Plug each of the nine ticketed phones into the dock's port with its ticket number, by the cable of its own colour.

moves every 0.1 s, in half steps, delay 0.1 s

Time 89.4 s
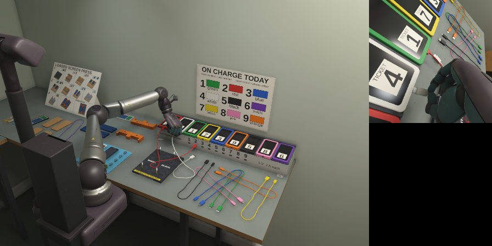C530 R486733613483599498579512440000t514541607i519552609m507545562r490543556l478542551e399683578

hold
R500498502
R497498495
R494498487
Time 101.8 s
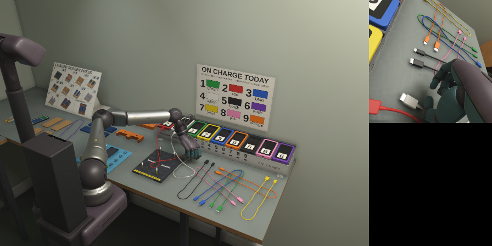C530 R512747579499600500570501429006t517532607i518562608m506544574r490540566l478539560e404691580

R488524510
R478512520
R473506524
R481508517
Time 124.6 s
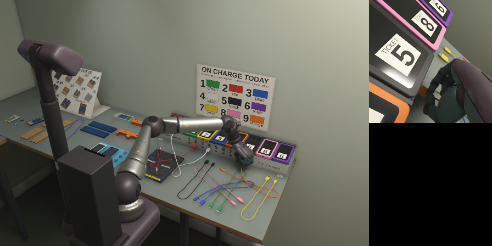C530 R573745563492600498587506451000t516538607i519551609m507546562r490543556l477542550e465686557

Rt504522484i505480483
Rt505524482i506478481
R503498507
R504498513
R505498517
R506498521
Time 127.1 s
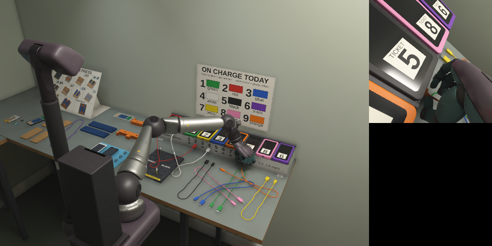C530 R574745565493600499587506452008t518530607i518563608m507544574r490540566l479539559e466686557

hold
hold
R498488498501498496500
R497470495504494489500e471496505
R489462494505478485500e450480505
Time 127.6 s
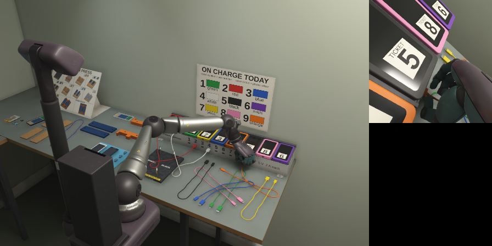C530 R574743565495600499588504453006t518532607i518562608m507544574r490540566l479539559e464686557

R477472490504456489500
R466486486503438494500
R458496482500428498500
R455498482500424498500
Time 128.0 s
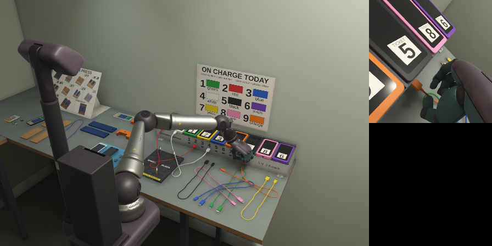C530 R569739563499600501598501482006t518532607i518562608m507544574r490540566l479539559e455675555

R454500484500424498500
R455498482500424498500e515364419
R455500482500424500500
R455500482500424500500
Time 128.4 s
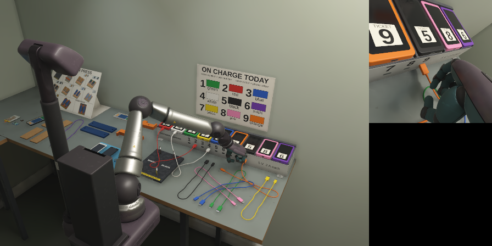C530 R563740561500600501598500521006t518532607i518562608m507544574r490540566l479539559e454657547

R458500484500426500500
R460504487500436498500e551426412
R460512487500452498500e536454437
R464518487500470498500e519474463
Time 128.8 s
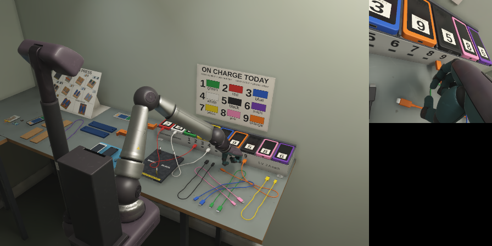C530 R556740559500600500582500558006t518532607i518562608m507544574r490540566l479539559e463639529

hold
R491506494500494500500
hold
hold
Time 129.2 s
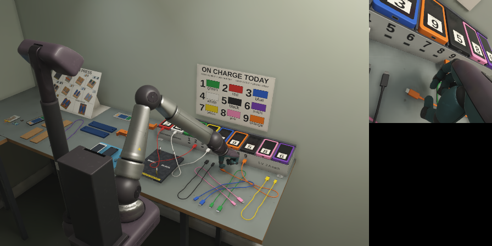C530 R552743558500600500576500565006t518532607i518562608m507544574r490540566l479539559e466635524

hold
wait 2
R500516498500496500500
R503534496500492500500
R505544497500492500500
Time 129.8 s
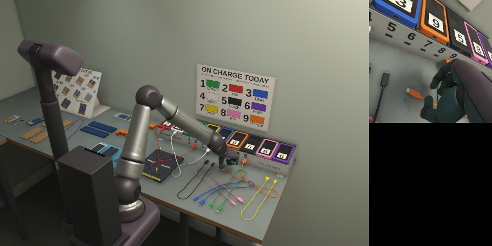C530 R552745557500600500575500567006t518532607i518562608m507544574r490540566l479539559e468636525

R503542496
R500534498
R498524498
hold
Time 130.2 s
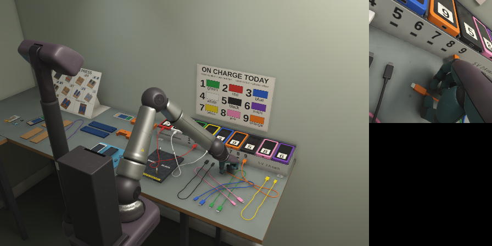C530 R552751557500600500573500568006t518532607i518562608m507544574r490540566l479539559e471638526

hold
hold
R500500498t500504500i501495500
hold
Ri501495500
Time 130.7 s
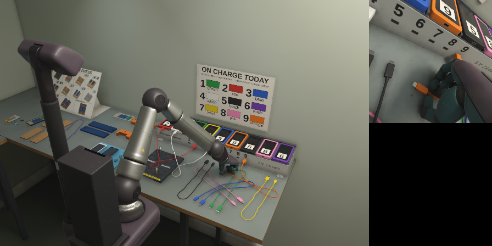C530 R552752557500600500573500568003t518534607i518559608m507544574r490540566l479539559e472639526

Ri500495500
Rt499502499i500495500
Ri500495500
Rt500503500
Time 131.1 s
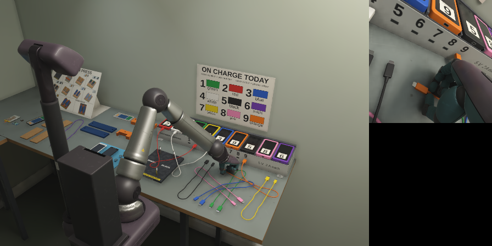C530 R553752557500600500573500568000t518536607i519554608m507544574r490540566l479539559e472639526

Rt501502498i501497498
Rt501504498i501496498m500500499r500500499l500500499
Ri501495498m500500498r500500498l500500498
hold
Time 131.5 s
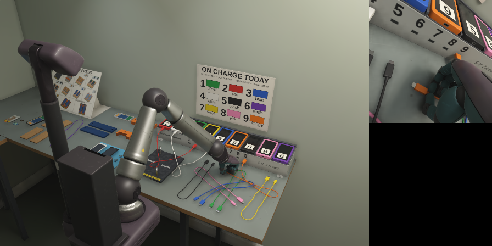C530 R553752557500600500573500568000t518538606i519552608m507544574r490540565l479539559e472639526

Rm500500498r500500498
hold
Rt500504498
hold
R498492498
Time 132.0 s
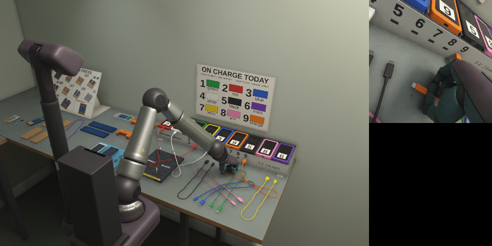C530 R553752557500600500573500568000t518537606i519552608m507544571r490540563l479539557e472639526

R498476498500498500500
R494450497500492500500
R485422493500484500500t501505498i501495497m500500499l500501499
R466422484500468500500t501506497m500500498r500501498l500501498
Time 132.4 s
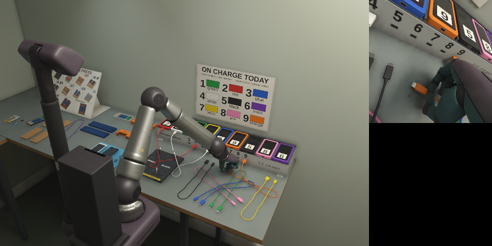C530 R552745557500600500570500571000t517537606i520551608m507544571r490540563l478539557e469635523

R438446471500450500500t501507497i501494496m500500497e478456441
R414474458500436500500i501493496m500500497r500501498l501501498e487460439
R397490453502430500500t501508496i501492495r500501498e488464441
R387496449502430500500t501509496
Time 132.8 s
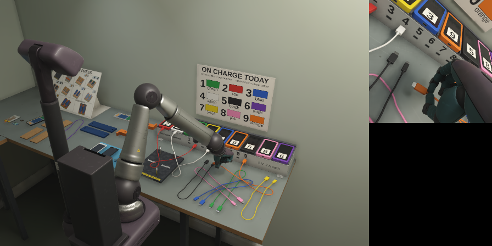C530 R539738551500600500544500590000t518538606i521551608m507544567r490542560l479541555e466628513

R380500446500432500500t501509495i501491494r500500499
R376500445500440500500t501510495
R374500445500450502500t501511494i501490493
R374500443500462502500
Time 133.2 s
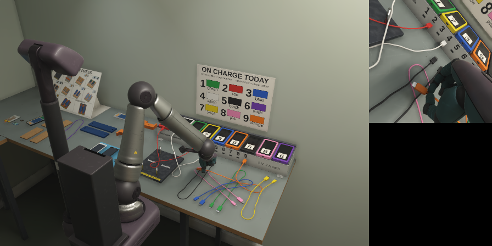C530 R519738542501600500509500600000t517538607i519551608m507544567r490542560l479541554e461622502

R374500443500470502500t502512493i503489492
R376502445500478502500i502488492
R382508446500484502500t502513492
R399518453500488502500t502514492i503487491
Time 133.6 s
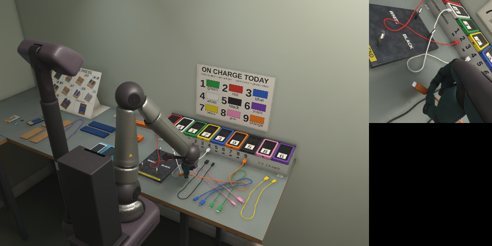C530 R500739534500600501495499600000t517538607i519551608m507544567r490542560l479541554e455618491

R425528464
R451538477t502515491i503486490m500500499r500500499l500500499
R470546486i503485489m500501498
R479550490t502512493i503489492m500501497r500501498l500500498
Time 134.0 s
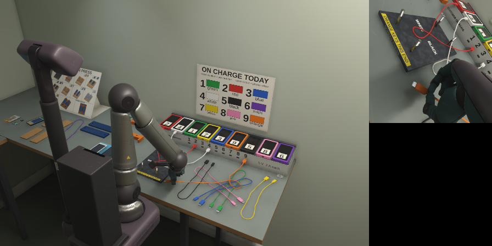C530 R487745529500600500491499600000t517538607i519551608m507544566r490542559l479541554e452617486

R485550493i502489492r500501498l500501498
R491540494m500500498r500501498
R495524495r500501498l500501499
R498510498
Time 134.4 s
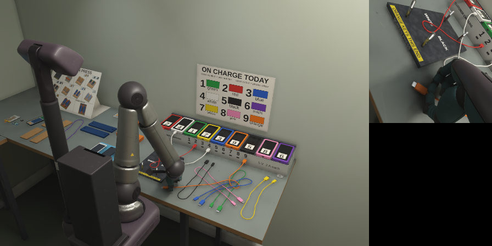C530 R485751528500600500491500600000t517538607i520551608m507545564r490543557l478542552e457619494

R500502498
Ri502488492
Rt502515491i503486490
Ri503485489
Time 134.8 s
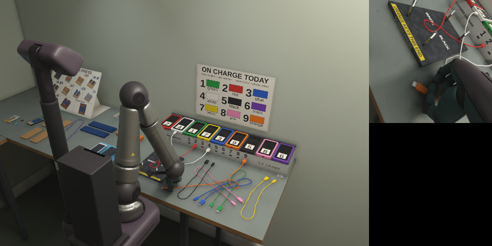C530 R485752528500600500491500600000t517538606i519551608m507545563r490543556l478542551e458620495

Rt502511493i502491492m500500502r500499502l501499501
Rt501501498i500502497m500500504r500496504l501499503
Rt500494501i499509499m499500507r500498508l500498504
Rt500493502i498510501m499500506r500499507l501498507
